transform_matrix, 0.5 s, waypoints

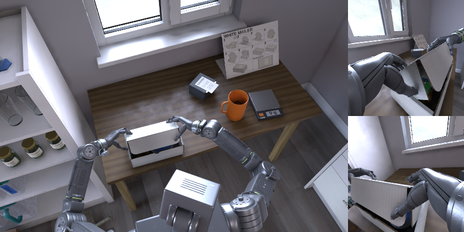R 567 -90 158, 0 82 -57, 98 11 16, 81, tips 13 -13 102, 17 85 105, 3 89 105, -11 90 102, -24 88 86. L 577 124 142, -9 -70 -71, -83 45 -33, 62, tips 13 -2 105, 18 -77 105, 3 -77 106, -10 -77 102, -23 -78 91. Base. Camera -112 46 1261, 56 -12 -82, -26 -96 -3
right matrix: -0.195 0.981 0.004 0.567 0.563 0.108 0.820 -0.090 0.803 0.162 -0.573 0.158; gripper: 0.081; thumb: 0.013 -0.013 0.102; index: 0.017 0.085 0.105; middle: 0.003 0.089 0.105; ring: -0.011 0.090 0.102; little: -0.024 0.088 0.086
left matrix: -0.551 -0.830 -0.091 0.577 -0.558 0.446 -0.700 0.124 0.621 -0.335 -0.708 0.142; gripper: 0.062; thumb: 0.013 -0.002 0.105; index: 0.018 -0.077 0.105; middle: 0.003 -0.077 0.106; ring: -0.010 -0.077 0.102; little: -0.023 -0.078 0.091
base: 0.000 0.000 0.000

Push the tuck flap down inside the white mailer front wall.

right matrix: -0.183 0.983 0.006 0.574 0.569 0.100 0.816 -0.090 0.802 0.152 -0.577 0.152; thumb: 0.012 -0.009 0.103; index: 0.018 0.088 0.105; ring: -0.010 0.089 0.102
left matrix: -0.550 -0.830 -0.094 0.576 -0.557 0.448 -0.700 0.124 0.623 -0.332 -0.708 0.141; gripper: 0.060; middle: 0.003 -0.072 0.105; ring: -0.010 -0.076 0.102
